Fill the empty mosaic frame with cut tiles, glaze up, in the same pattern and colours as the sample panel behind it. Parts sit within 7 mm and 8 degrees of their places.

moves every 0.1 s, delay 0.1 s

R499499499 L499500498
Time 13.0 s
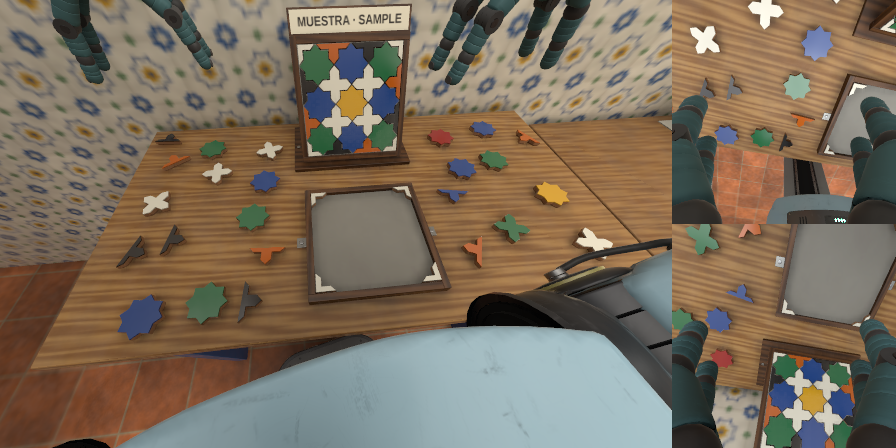C557 R549532322500600500404500471112t519434631i519566631m481566631r481434631e597500267 L440535331500600500596500529112t519566631i519434631m481434631r481566631e426504259 E483557

R501499499
R505499499
R513499499501500501500e506503495
R523499500503501502500e511506489 L500499499
R533499500504501502500e517509484
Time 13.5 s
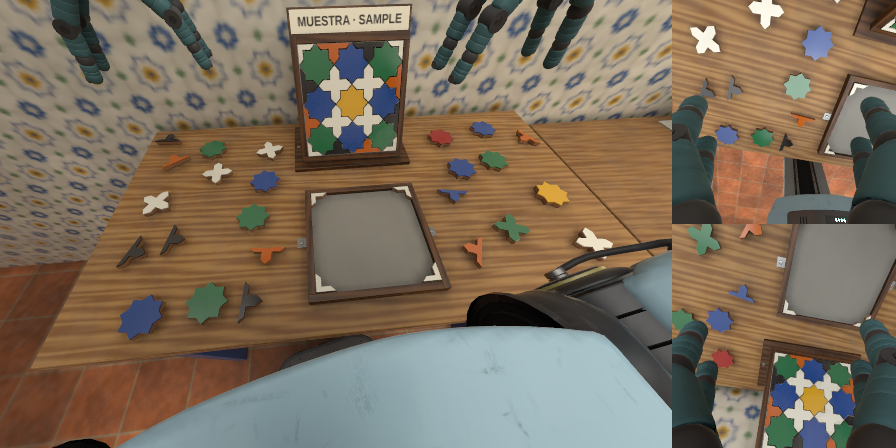C557 R551532322500600500404500471112t519434631i519566631m481566631r481434631e598501266 L440535331500600500596500529112t519566631i519434631m481434631r481566631e426504259 E483557

R543501499504501503500e522514481
R551505498503500504500e526519479
R556510497503498505500e529525477
R558517495503496506500e531532477
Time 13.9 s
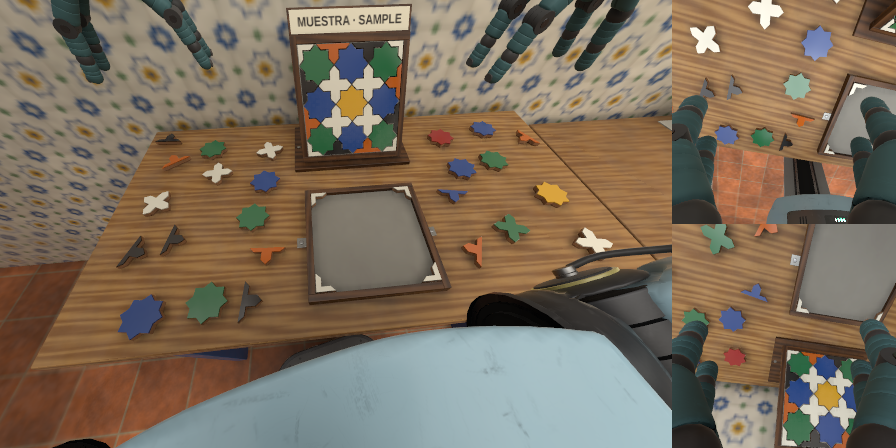C557 R563532323496600504404497472112t519434631i519566631m481566631r481434631e605505261 L440535331500600500596500529112t519566631i519434631m481434631r481566631e426504259 E483557

R557525494503493507500e531539479
R552534494502489508500e531546483
R544542496502485508500
R532548499502480508500e525553497
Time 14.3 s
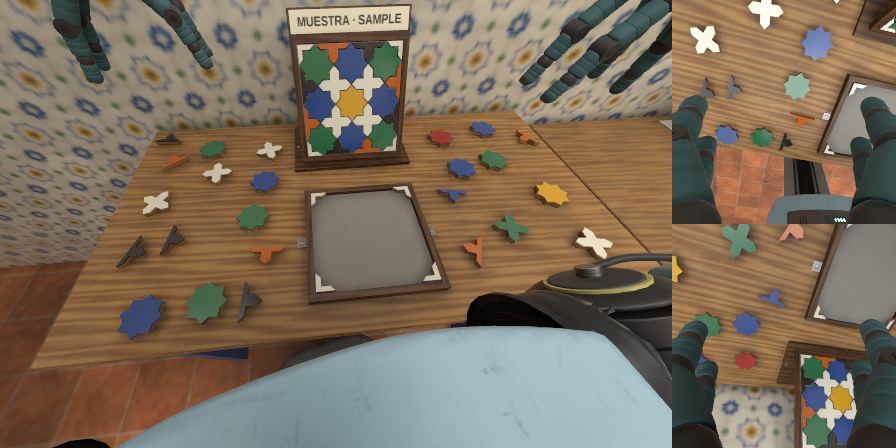C557 R581539321487599507407490466112t519434631i519566631m481566631r481434631e615517253 L440535331500600500596500529112t519566631i519434631m481434631r481566631e426504260 E483557

R518552502502475508500e520554506
R502552506502470506500e515553515
R488549509503466505500e509550526
R477541512504462503500e504545533
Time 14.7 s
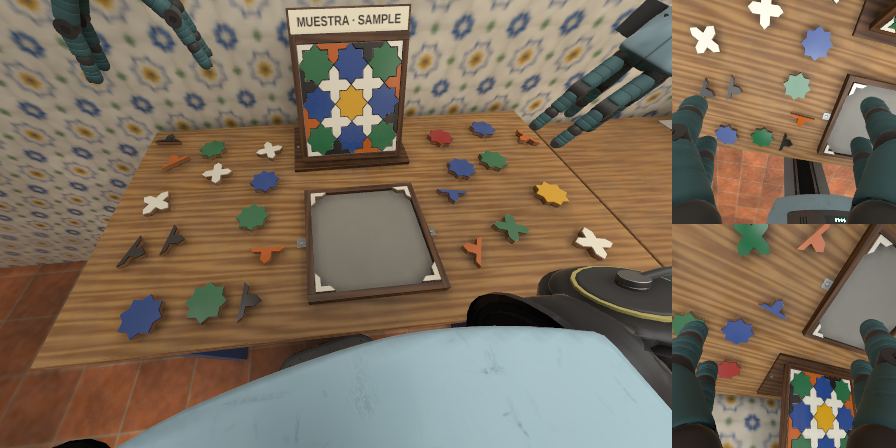C557 R589555322475597504419482444112t519434631i519566631m481566631r481434631e622534253 L440535331500600500596500529112t519566631i519434631m481434631r481566631e426504260 E483557

R470531513505460501500e500538537 L499500498
R466521513506458499500e495526540
R465511512507459497500e492516540
R466504511508460495500
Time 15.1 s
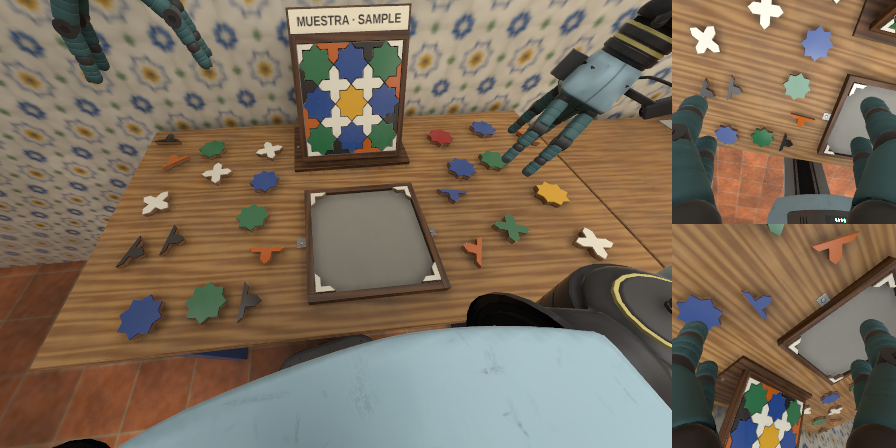C557 R582567326472596497451483414112t519434631i519566631m481566631r481434631e623547263 L440535331500600500596500529112t519566631i519434631m481434631r481566631e426504259 E483557

R468498510508462493500
R472494509508465492500e485497534
R476492508507468490500e487488527 Le499498501
R481490506507472490500e487483521
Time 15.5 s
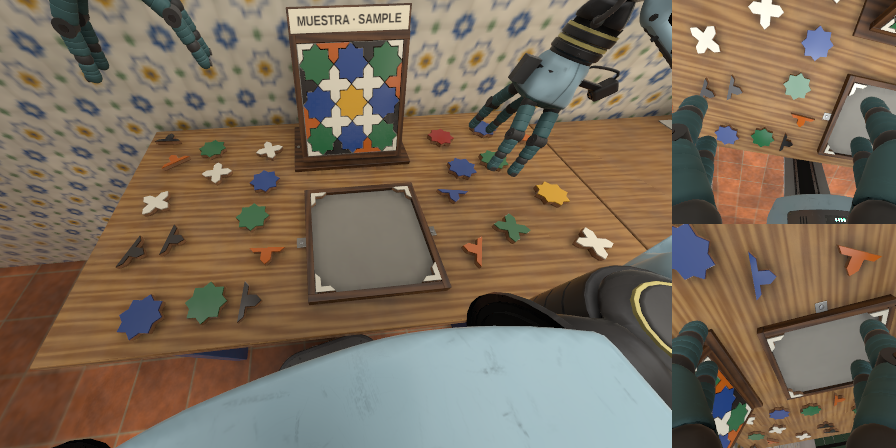C557 R572567330481598494491493401112t519434631i519566631m481566631r481434631e619549276 L440535331500600500596500529112t519566631i519434631m481434631r481566631e426504259 E483557

R486488504506476489500e489480516
R491487503506480489500e490481513
R494489502505485491500e492484509
R496492502504490493500e494487506
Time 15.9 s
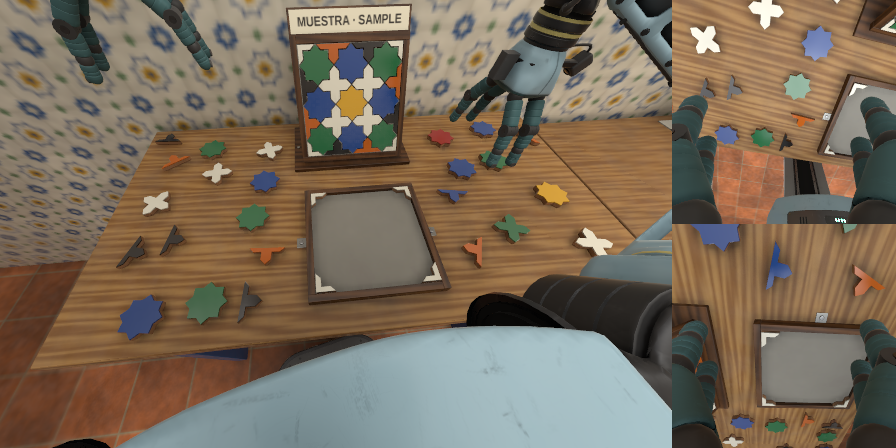C557 R567565332493600497520498402112t519434631i519566631m481566631r481434631e615544282 L440535331500600500596500529112t519566631i519434631m481434631r481566631e426504259 E483557

R497494501502493495500
hold
hold
hold
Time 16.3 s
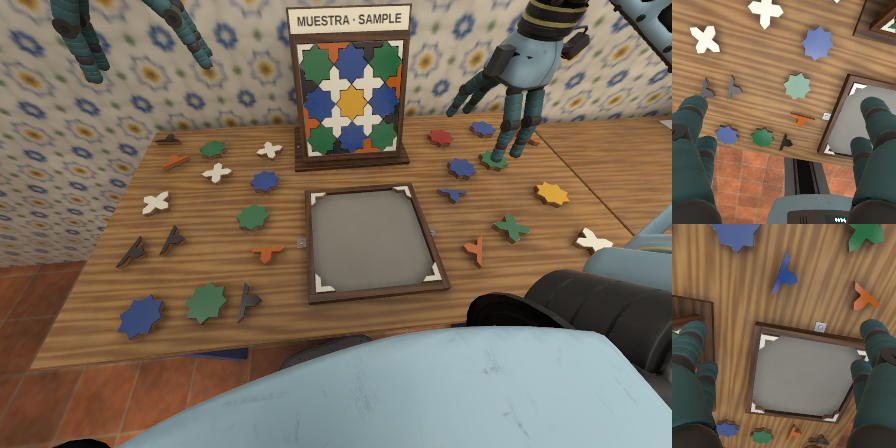C557 R566563333500600500529500404112t519434631i519566631m481566631r481434631e614540283 L440535331500600500596500529112t519566631i519434631m481434631r481566631e426504259 E483557

R500499498
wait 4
R499499498
hold
hold
R499499498 B500498500
B501490500
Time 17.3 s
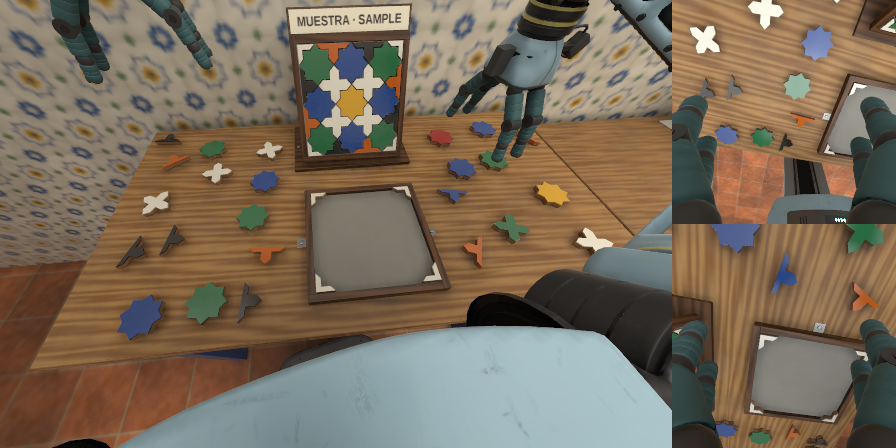C557 R566562333500600500529500404112t519434631i519566631m481566631r481434631e614540283 L440535331500600500596500529112t519566631i519434631m481434631r481566631e426504259 E483557

B502477499
B504465498
B505455498
B505448498
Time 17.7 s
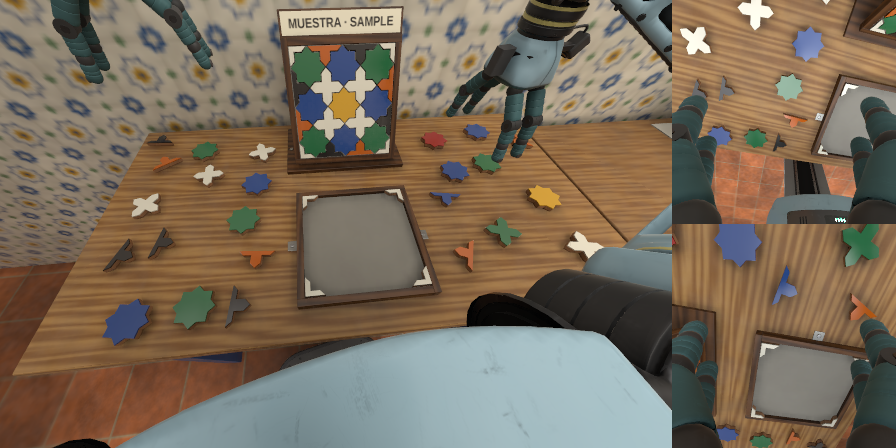C557 R567562333501600500529500404112t519434631i519566631m481566631r481434631e616540284 L441535331501600500596499529112t519566631i519434631m481434631r481566631e428504260 E483557

B505444498
B505445497
B505447497
B505453498
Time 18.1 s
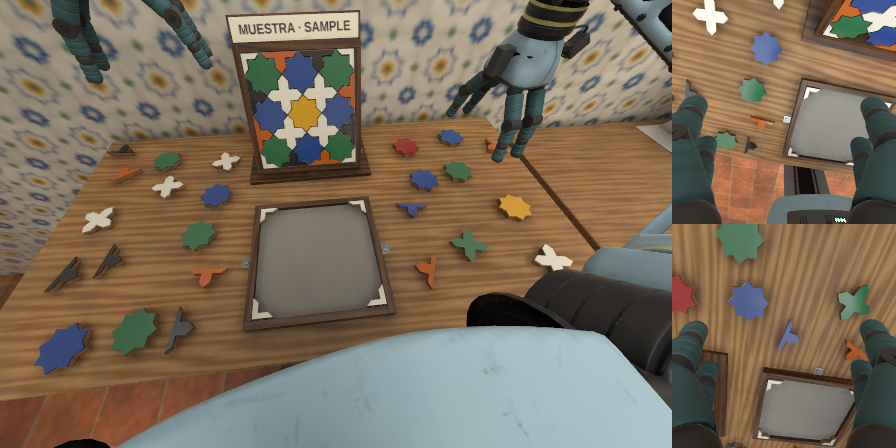C557 R566562332500600500529500404112t519434631i519566631m481566631r481434631e614540283 L440535331500600500596500529112t519566631i519434631m481434631r481566631e426504259 E483557

B504461499
R497498498 B503472499
B501484499
hold
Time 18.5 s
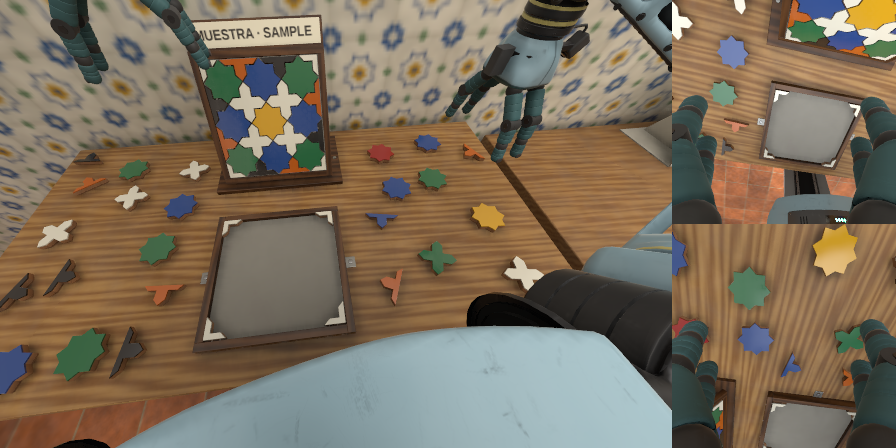C557 R565563332500600499530499404112t519434631i519566631m481566631r481434631e613540283 L440535331500600500596500529112t519566631i519434631m481434631r481566631e424504258 E483557

hold
hold
hold
hold
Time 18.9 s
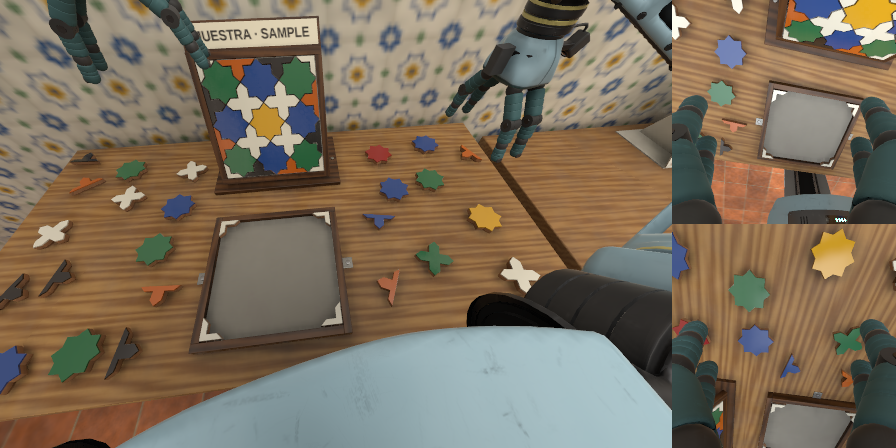C557 R566562332500600500530500404112t519434631i519566631m481566631r481434631e614540284 L440535331500600500596500529112t519566631i519434631m481434631r481566631e426504259 E483557

hold
hold
hold
hold
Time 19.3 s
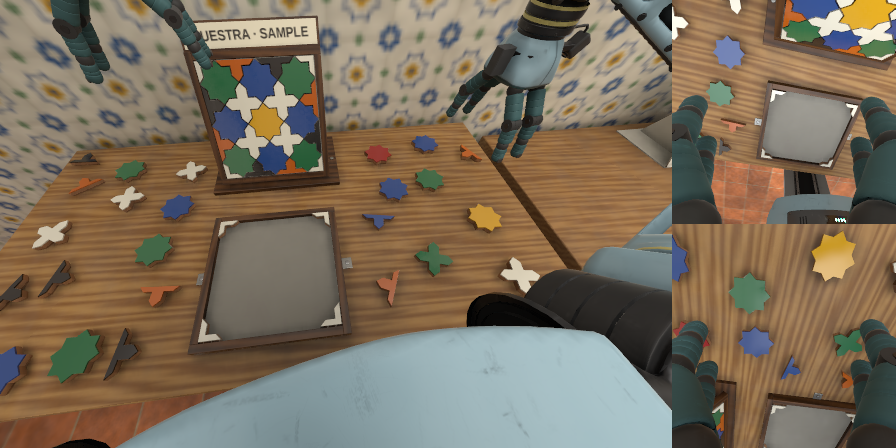C557 R566562332500600499529500404112t519434631i519566631m481566631r481434631e614540283 L440535331500600500596500529112t519566631i519434631m481434631r481566631e426504259 E483557

hold
hold
E507500
E527501
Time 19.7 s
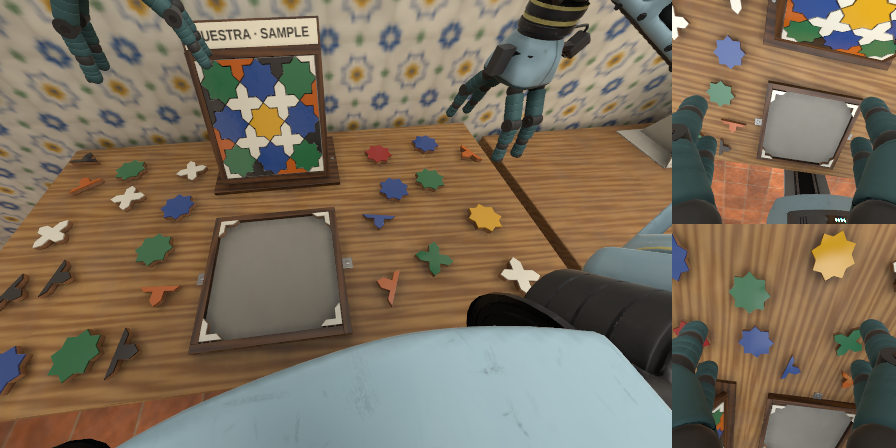C557 R566562332500600500529500404112t519434631i519566631m481566631r481434631e614540283 L440535331500600500596500529112t519566631i519434631m481434631r481566631e426504259 E483557

E552501
E567501
E560501
hold
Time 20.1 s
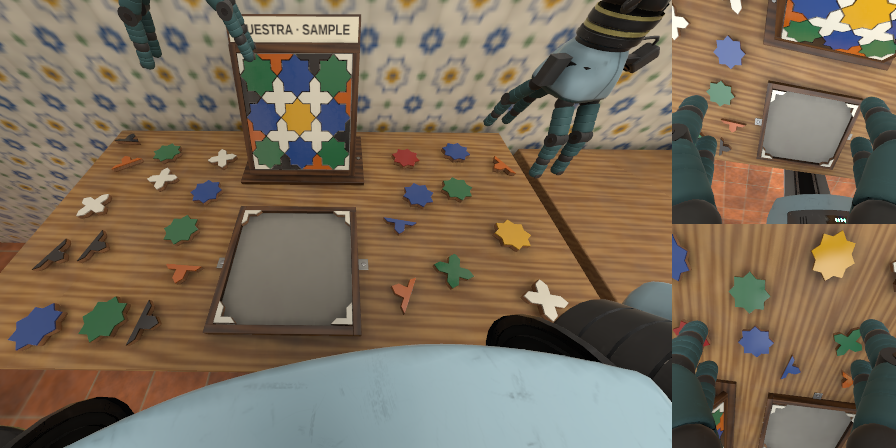C558 R583562320500600500513500401112t519434631i519566631m481566631r481434631e622540263 L459535340500600500599500513112t519566631i519434631m481434631r481566631e433504271 E492557

hold
hold
hold
hold
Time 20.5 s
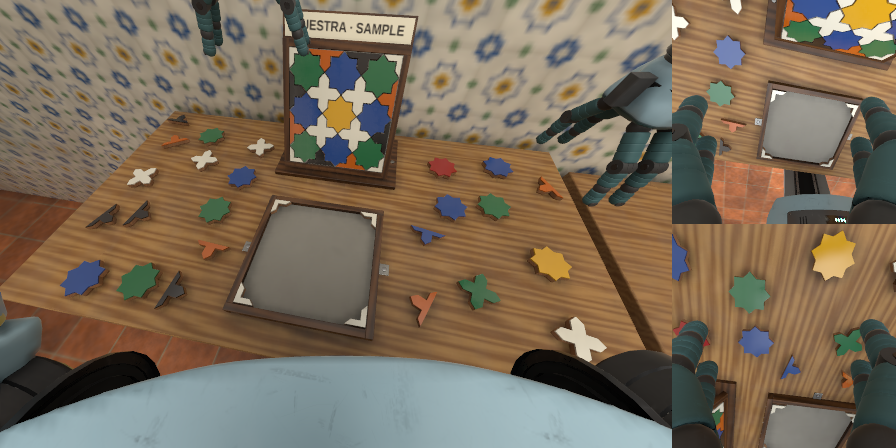C558 R594562309500600500500500400112t519434631i519566631m481566631r481434631e626540248 L474535344500600500600500500112t519566631i519434631m481434631r481566631e439504280 E500557

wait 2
R499502500t500511500i500490500m500490500r500510500 L493504495500498500500t500489500i500511500m500511500r500489500
R499505501t500512500i500488500m500488500r500512500 L486510490500495500500t500488500i500512500m500512500r500488500
R499509502500501500500t500511500i500489500m500489500r500511500 L475518484500491500500t500489500i500511500m500511500r500489500
R499512503t500511499i500490499m500490499r500510499 L466525478500488500500t500489500i500511500m500511500r500489500e450496483
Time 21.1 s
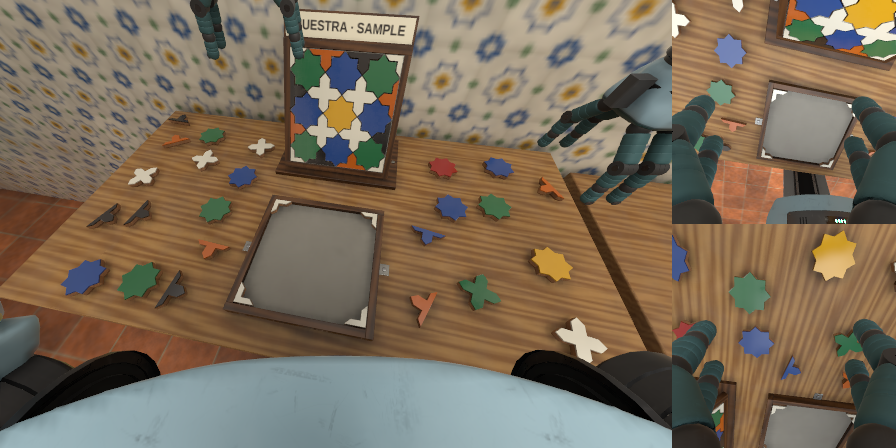C558 R594563309500600499500499400099t519443632i519558632m481558632r481442632e625540247 L472536343500600500600500502099t519557631i519442632m481442632r481558632e436503279 E500557

R499515505t500511500i500489500m500489500r500511500 L459531472500484500500t500489500i500511500m500511500r500489500e439503481
R499518506500502500500t500511500i500489500m500489500r500511500 L454535468500482500500t500489500i500511500m500511500r500489500e434511479
R499520507t500505500i500490500m500490500r500510500 L451538465500481500500t500500499i500501500m500501500r500499500e432519478
R500521507t500504500i500496500m500496500r500504500 L449538464500481500500t500491499i500515499m500515499r500485499e435524475
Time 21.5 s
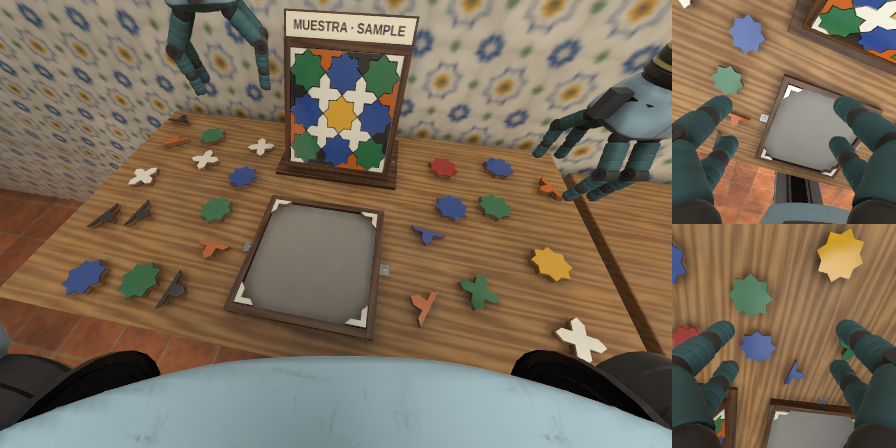C558 R595568311500600499499499400073t519456631i519546631m481546631r481454631e626541247 L461545336500600500598500517073t519544631i519454632m481454632r481546631e419503273 E500557

R500521507501502500500t500501500i500500499m500500499r500500499 L448538464500481500500t500496500i500504500m500504500r500496500e438531474
R500520507t500507499i500492499m500492499r500508499 L448538464499481500500t500497500i500503499m500503499r500497499e441538473
R500520508501502499500t500501500i500499500m500499500r500501500 L448538464499480500500e445543471
R500520508500502499500t500506500i500489500m500489500r500511500 L447537464499480500500i500499500m500499500r500501500e449548469
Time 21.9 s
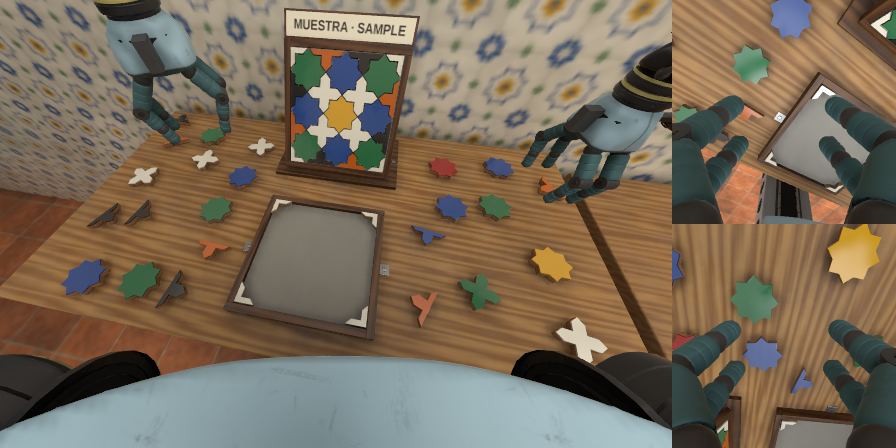C558 R595574313499600499497499400063t519461631i519540631m481540631r481460631e626543248 L445558325500600501593499538062t519539631i519461631m481461631r481539631e398512264 E500557

R500520508t500498500i500501500m500501500r500499500 L447537464499480500500e454552465
R500520508500502500500r500498500 L446536463499480500500
R500520508501502500500 L446536463499480501500
R500521508501502500500i500503500m500503500 L446534463499480501500
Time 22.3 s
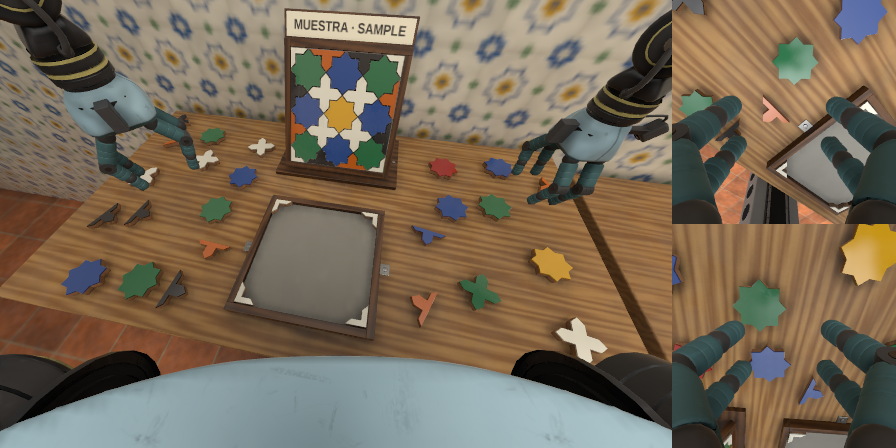C558 R595581316500600499495499400059t519462631i519537631m481537631r481463631e626543249 L428570314501600501582499557063t519539631i519460631m481460631r481540631e382528253 E500557

R500521508501502500500 L446534463499480501500
R501521508r500499500 L445533462499480501500
R501520509500502500500 L445532462499480501500e495560451
R501520509 L444531462498480501500e501549448
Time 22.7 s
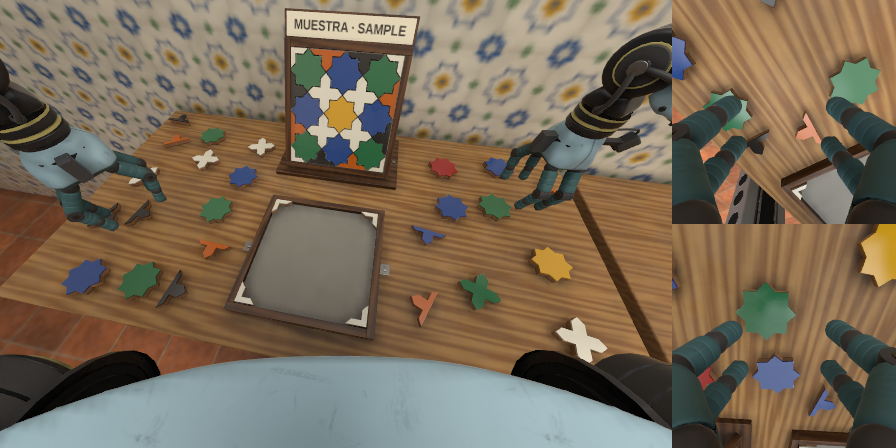C558 R595588319500600499493499400062t519461631i519539631m481539631r481461631e626544250 L411581303501600501567498574063t519539631i519460631m481460631r481540631e374549239 E500557

R501520509501502500500 L443530461498479501500e506534445
R501520508501502500500 L442528460498479502500e510524446
R501519507 L445526462498481502500e511510447
R501518506 L450526465498483502500e511499453
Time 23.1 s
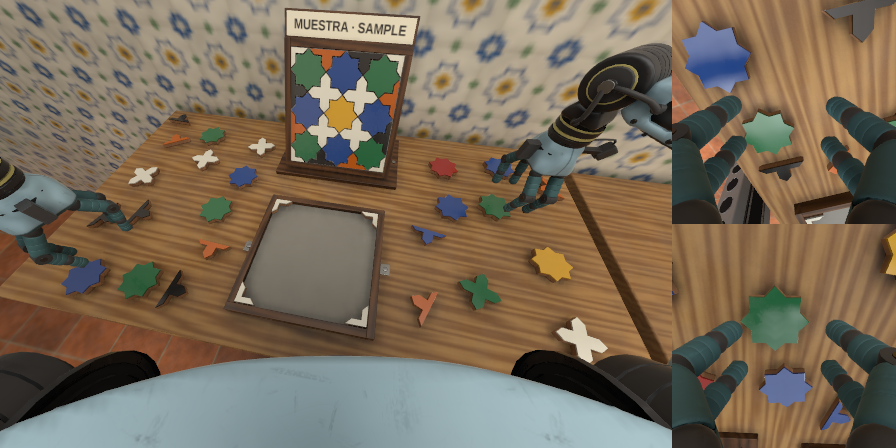C558 R596595322500600499491499400062t519461631i519539631m481539631r481461631e625545252 L393590291502600501549498587063t519539631i519460631m481460631r481540631e375563222 E500557

R500515504500501500500 L461525473499486501500e510492462
R500511503 L473523481499489501500e507489473
R500507501 L484515489e504491484
hold
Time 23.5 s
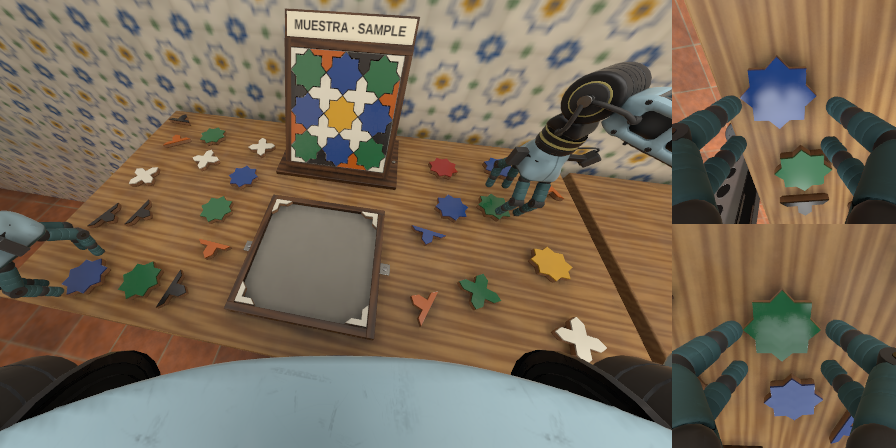C558 R596600324500600499489499401062t519461631i519539631m481539631r481461631e625546254 L380599283501600500534499594063t519540631i519460631m481460631r481540631e379563208 E500557

L497503498500499501500
hold
L500500499
hold
